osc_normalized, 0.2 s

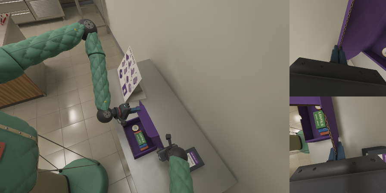R 735 -171 957, -2 45 -89, 100 1 -2, 2. L 686 82 1058, 93 0 -36, -36 0 -93, 2. Base. Camera 529 -333 1814, 25 53 -81, 91 -41 2

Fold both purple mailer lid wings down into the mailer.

[0.001, -0.002, -0.001, 0.000, 0.000, 0.000, 1.00, -0.012, -0.002, -0.046, 0.013, -0.227, 0.009, 1.00, 0.000, 0.000, 0.000]
